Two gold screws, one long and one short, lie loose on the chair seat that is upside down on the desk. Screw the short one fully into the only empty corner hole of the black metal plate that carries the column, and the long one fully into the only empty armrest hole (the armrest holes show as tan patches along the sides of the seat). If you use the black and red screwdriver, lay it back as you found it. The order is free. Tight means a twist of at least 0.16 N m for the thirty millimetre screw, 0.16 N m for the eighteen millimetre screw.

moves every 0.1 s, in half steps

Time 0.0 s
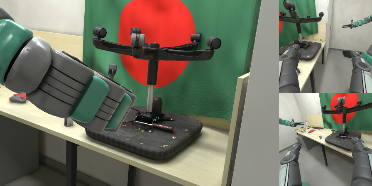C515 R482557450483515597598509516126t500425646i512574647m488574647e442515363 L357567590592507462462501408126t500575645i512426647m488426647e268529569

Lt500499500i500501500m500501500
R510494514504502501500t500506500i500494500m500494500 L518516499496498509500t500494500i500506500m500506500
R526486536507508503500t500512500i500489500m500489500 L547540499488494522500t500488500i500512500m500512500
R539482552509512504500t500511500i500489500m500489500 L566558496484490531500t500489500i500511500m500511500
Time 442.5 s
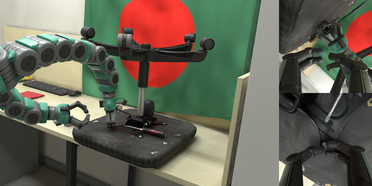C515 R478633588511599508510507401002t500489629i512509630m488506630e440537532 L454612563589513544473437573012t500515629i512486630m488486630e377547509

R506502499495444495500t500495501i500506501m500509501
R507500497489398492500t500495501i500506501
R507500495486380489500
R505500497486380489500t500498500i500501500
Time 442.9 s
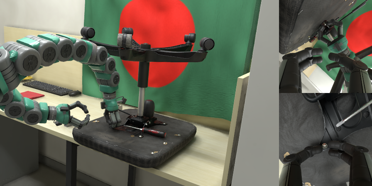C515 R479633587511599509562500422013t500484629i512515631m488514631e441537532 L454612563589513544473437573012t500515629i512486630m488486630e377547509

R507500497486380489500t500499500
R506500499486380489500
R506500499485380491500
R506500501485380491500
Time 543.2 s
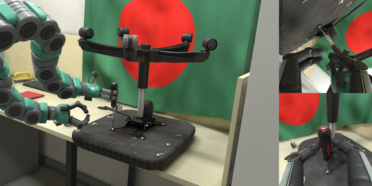C515 R478591579576523560562501421025t500479644i512521646m488521645e428524499 L454612564589513544473437573012t500515629i512486630m488486630e378547509

hold
R502498500500486500500
R504496499500470500500
R509496494500456500500
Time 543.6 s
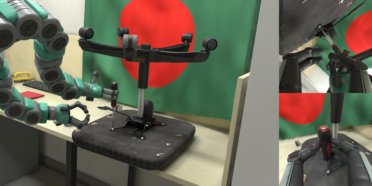C515 R478590579568523570571501430025t500479644i512521646m488521645e432524495 L454612564589513544473437573012t500515629i512486630m488486630e378547509

R510498492502446500500e580494422
R510500492500444500500e579494428
R508500491500446500500e573496439
R509498494500450500500e571500447
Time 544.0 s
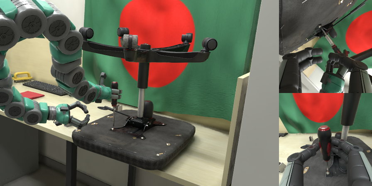C515 R479590579538522590592501461025t500479644i512521646m488521645e447522481 L454612564589513544473437573012t500515629i512486630m488486630e378547509

R507502493500450502500e572506455
R511502496500450500500e567506470
R513500494498450500500e556502493
R511500496498450500500e551504508
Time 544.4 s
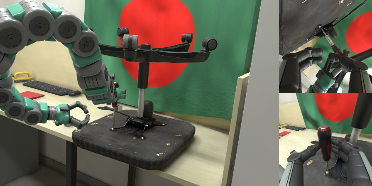C515 R481590578506523597600501494025t500479644i512521646m488521645e460523476 L454612563589513544473437573012t500515629i512486630m488486630e378547509

R511500498500450500500e553512520
R508504500502448500500
R508502500502444500500
R508502502500444502500
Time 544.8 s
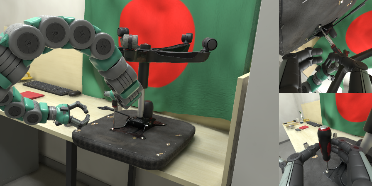C515 R481590578474523594596501526025t500479644i512521646m488521645e471527481 L454612564589513544473437573012t500515629i512486630m488486630e378547509

R506500503502448502500
R505500505502452500500
R507500505502456500500
R509500504502460500500
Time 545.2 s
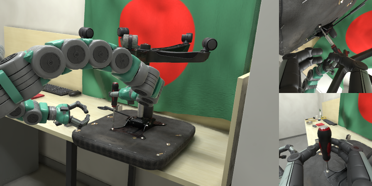C515 R482591579440524577579502561025t500479644i512521646m488521645e485539486 L454612563589513544473437573012t500515629i512486630m488486630e378547509

R508504502502470502500
R504500501
hold
hold
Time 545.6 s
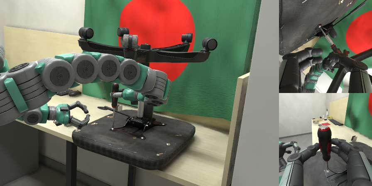C515 R482591579433523571573502569025t500479644i512521646m488521645e492547487 L454612563589513544473437573012t500515629i512486630m488486630e378547509

R500500500502500500500
hold
hold
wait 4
R498500500
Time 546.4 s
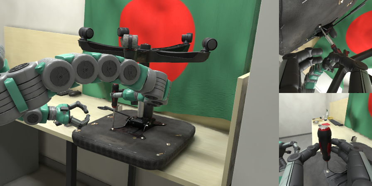C515 R482591579433522571573501569025t500479644i512521646m488521645e492547487 L454612564589513544473437573012t500515629i512486630m488486630e378547509

R498500498t500528487m500479493
hold
R500500500
R500502500
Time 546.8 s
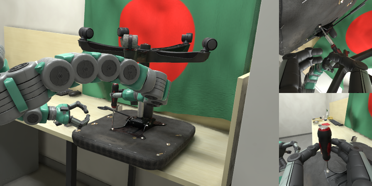C515 R482591579433522571573501569025t500479644i512521646m488521646e492547487 L454612564589513544473437573012t500515629i512486630m488486630e378547509

hold
R500502500
R500502500
R500504500
hold
R500506500
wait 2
R498502500
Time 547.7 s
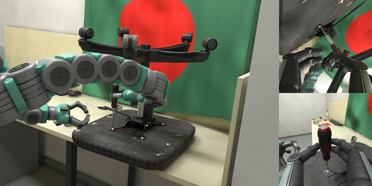C515 R482591579433522571573501569025t500479644i512521646m488521646e492548487 L454612564589513544473437573012t500515629i512486630m488486630e378547509

R498498500
hold
R500498502
hold
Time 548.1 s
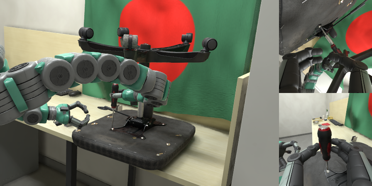C515 R482591579433522571573501569025t500479644i512521646m488521646e492547487 L454612564589513544473437573012t500515629i512486630m488486630e378547509

R500498500
hold
hold
R502498502496500497500
R502496502494500497500
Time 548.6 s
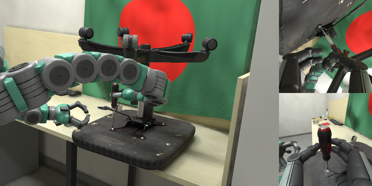C515 R482591579433524570573501569025t500479644i512521646m488521646e491547487 L454612564589513544473437573012t500515629i512486630m488486630e378547509

R500496502496500497500
hold
hold
R500502500
hold
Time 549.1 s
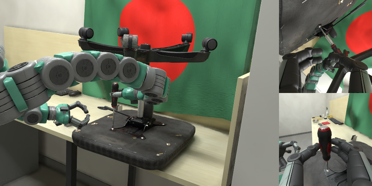C515 R482591579433525570573501569025t500479644i512521646m488521646e491546487 L454612564589513544473437573012t500515629i512486630m488486630e378547509

hold
Ri500477491m500479491
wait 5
R500500500
R500502500
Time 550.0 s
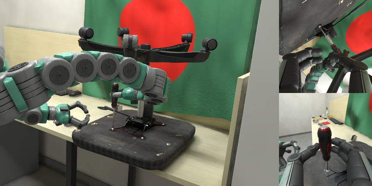C515 R482591579433525570573501569025t500479644i512521646m488520646e491546487 L454612564589513544473437573012t500515629i512486630m488486630e378547509

hold
R500502500
R500502500
hold
hold
hold
R500502502
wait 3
R498502502
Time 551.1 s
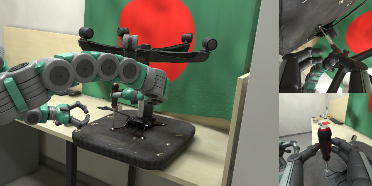C515 R482591579433525570573501569025t500479644i512521646m488520646e491546488 L454612564589513544473437573012t500515629i512486630m488486630e378547509

hold
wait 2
R500500500
R500498500
hold
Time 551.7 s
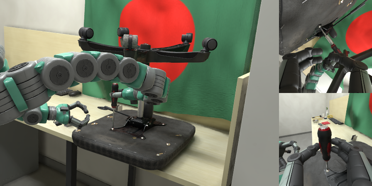C515 R482591579433525570573502569025t500479644i512521646m488520646e491546488 L454612564589513544473437573012t500515629i512486630m488486630e378547509

R500496500
hold
hold
hold
R500502500
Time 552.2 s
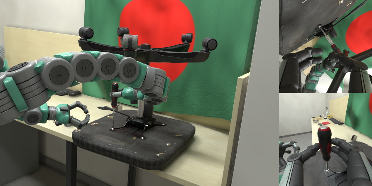C515 R482591579433525570573501569025t500479644i512521646m488520646e491546488 L454612564589513544473437573012t500515629i512486630m488486630e378547509

hold
hold
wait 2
R500502498
hold
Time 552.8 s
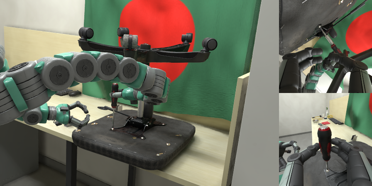C515 R482591579433525570573501569025t500479644i512521646m488520646e491546488 L454612564589513544473437573012t500515629i512486630m488486630e378547509

R500504500
hold
hold
hold
R500500500500502500500
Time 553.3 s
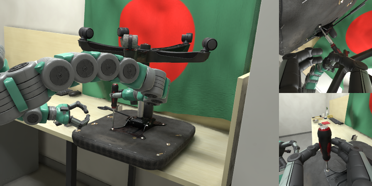C515 R482592579433525570573501569025t500479644i512521646m488520646e491546488 L454612564589513544473437573012t500515629i512486630m488486630e378547509

R500502498500506500500
R498502498500510500500
R498502500500516500500
R496502499500524500500
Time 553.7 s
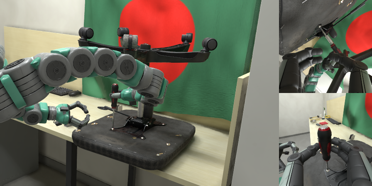C515 R482592579438525575577501563025t500479644i512521646m488520646e488543487 L454612564589513544473437573012t500515629i512486630m488486630e378547509

R494502497498530500500
R495502495498538500500e449442480
R493502497498542500500e446446475
R491500496498548500500e441448470
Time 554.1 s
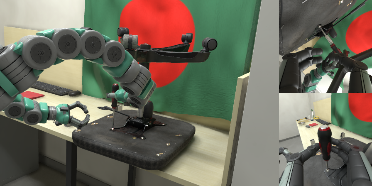C515 R482592579459525588591502542025t500479644i512521646m488520646e478532483 L454612564589512544473437573012t500515629i512486630m488486630e377547509

R488500498500552500500e435456469 L500500500
R493500497498556498500e436464463
R490500500498556500500e437474467 L500500500
R485500501498552500500e438480484
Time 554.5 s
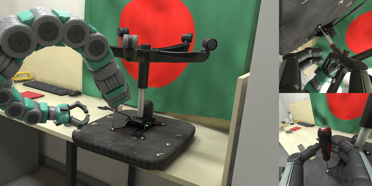C515 R480592578495524597600502505025t500479644i512521646m488521646e466525476 L454612564589512544473437573012t500515629i512486630m488486630e378547509

R488500500498548500500e439484500 L500500500
R491500502498544500500e435484518
R491502504498544502500
R493502503498546500500
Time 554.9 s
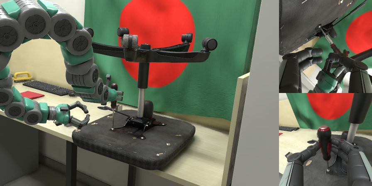C515 R479592578522525594597502477025t500479644i512521646m488521646e452522479 L454612564589513544473437573012t500515629i512486630m488486630e378547509

R495502503500548500500
R495502505500550500500
R495502505500550500500
R495502505500548500500
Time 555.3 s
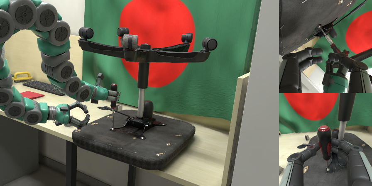C515 R478592579555526580582501443025t500479644i512521646m488521646e431519493 L454612564589512544473437573012t500515629i512486630m488486630e378547509

R497502507500544500500
R497502507500540500500
R497502507500534500500e434508557
R499502506500528500500e451508545
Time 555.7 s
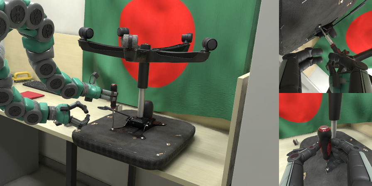C515 R477592579572526564566501425025t500479644i512521646m488521646e416519505 L454612564589513544473437573012t500515629i512486630m488486630e378547509

R501500506500518500500e470508531
hold
R504496503
R504490503502498500500
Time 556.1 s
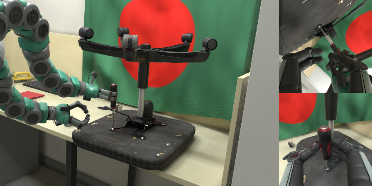C515 R477592579579526556558501418025t500479644i512521646m488521646e412519509 L454612564589513544473437573012t500515629i512486630m488486630e378547509

R506488503502488498500
R506488499502474498500
R509492498500462500500e550488451
R511492498500452500500e557488446
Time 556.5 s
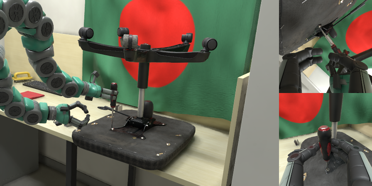C515 R477591579571526565567501426025t500479644i512521646m488521645e418518502 L454612564589513544473437573012t500515629i512486630m488486630e378547509

R511496496500448500500e567494448
R509500494500446500500e579498448
R511498496500446500500e584504453
R511498496502444500500e583508463
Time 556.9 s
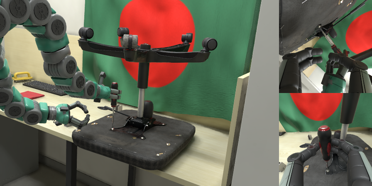C515 R479590579544526586589501454025t500479644i512521646m488521645e432517493 L454612564589513544473437573012t500515629i512486630m488486630e378547509

R509500498502442502500e592512465
R508500500500440502500e604518467
R512498500500440500500
R513500498500442500500
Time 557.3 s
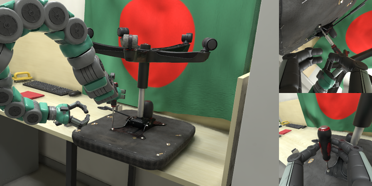C515 R480590579503526597600501496025t500479644i512521646m488521645e451520487 L454612564589513544473437573012t500515629i512486630m488486630e378547509

R510500500502442500500
R508502502502440500500
R506500503502442500500e607554492
R506502503502446500500e605558492
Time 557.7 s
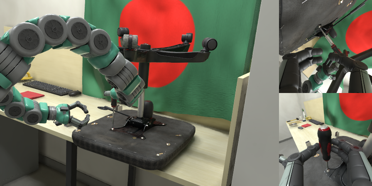C515 R480590579465526590593502536025t500479644i512521646m488521645e470528486 L454612564589513544472437573012t500515629i512486630m488486630e377547509

R512502502502452500500e598562499
R510502502502456500500e584568506
R510518500500454502500e582588516
R520538490496458501500e574598516 L500500500
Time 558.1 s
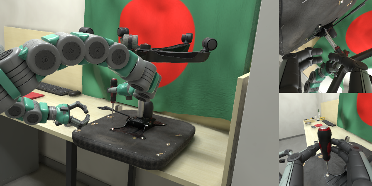C515 R481587581443525578581500559025t500479644i512521646m488521645e485537486 L454612563589513544473437573012t500515629i512486630m488486630e378547509

hold
R496506499 L500500500
hold
R498498500 L500500500
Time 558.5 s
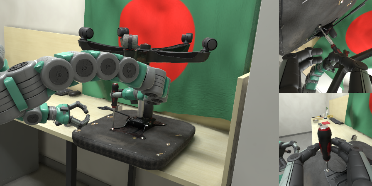C515 R482591579433525570573502569025t500479644i512521646m488521645e491546488 L454612563589513544472437573012t500515629i512486630m488486630e378547509

hold
hold
R500500502 L500500500
hold
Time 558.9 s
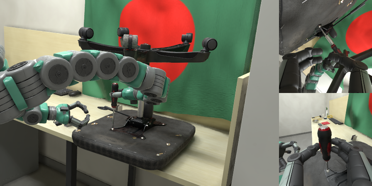C515 R482591579434525570573502568025t500479644i512521646m488521645e491545488 L454612564589513544473437573012t500515629i512486630m488486630e378547509

hold
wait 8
R502500498
hold
hold
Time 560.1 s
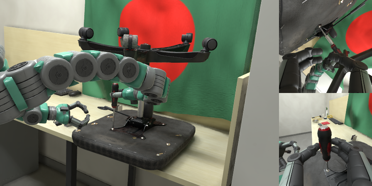C515 R482591579434525570573502568025t500479644i512521646m488521645e491546488 L454612564589513544473437573012t500515629i512486630m488486630e378547509

hold
R498502502
hold
R498504500
hold
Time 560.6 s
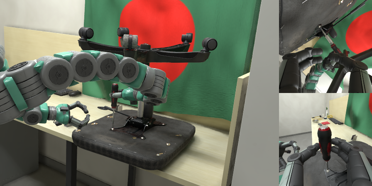C515 R482592579434525570573502568025t500479644i512521646m488521645e491546488 L454612564589513544473437573012t500515629i512486630m488486630e378547509

R500502500
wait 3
R500500500
R500502500500504500500
R498502498500510500500
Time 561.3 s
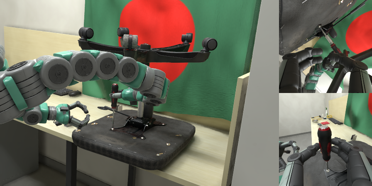C515 R482592579434525571574502568025t500479644i512521646m488521645e490546488 L454612564589513544473437573012t500515629i512486630m488486630e378547509

R498502498500518500500
R496502497500524500500
R494502497498530500500
R495502495498538500500
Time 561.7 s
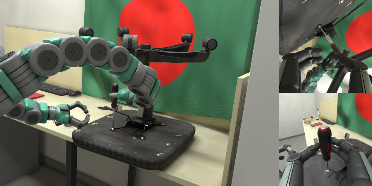C515 R481592579449525582585502552025t500479644i512521646m488521645e484537486 L454612564589512544473437573012t500515629i512486630m488486630e378547509

R493502495498542500500
R493502497498548498500
R492502498500552498500
R490500498500554500500
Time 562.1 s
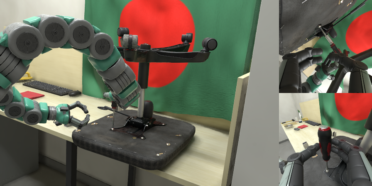C515 R481592579480524595598501520025t500479644i512521646m488521645e471527481 L454612564589513544473437573012t500515629i512486630m488486630e378547509

R488500498498556500500
R488500500498554500500e439480476
R485500501498552500500e441488491
R489502504498548502500e439490513
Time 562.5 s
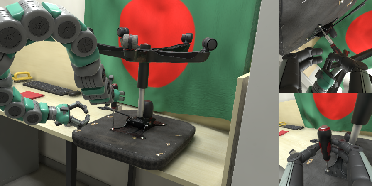C515 R479592578513524596599501487025t500479644i512521646m488521645e459523476 L454612564589513544473437573012t500515629i512486630m488486630e378547509

R489502504498546502500e426484537
R493502503498544500500e411482560
R497502504498548500500
R497502506500550500500
